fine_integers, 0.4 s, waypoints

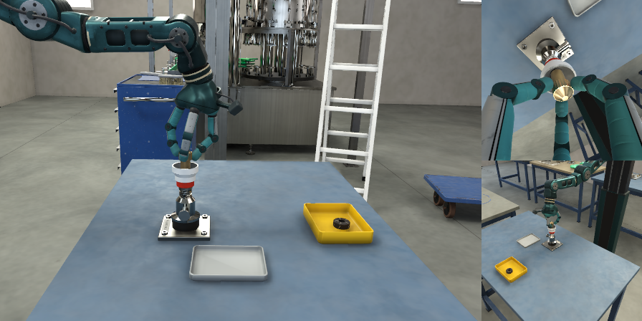R 655 -76 178, -24 -11 -97, -89 -37 26, 27, tips 0 -22 151, 20 11 153, -18 11 151. Base. Camera 646 -929 416, 14 95 -28, 99 -14 3
65468,-7597,17791,24213,-16151,-2072,2744,0,-2210,15115,1971,1138,15256,-1836,1060,15104,0,0,0

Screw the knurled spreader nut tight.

65388,-7721,17791,28352,-3906,-252,4828,0,-3217,15238,2885,1634,15284,-2736,1560,15204,23,0,-3
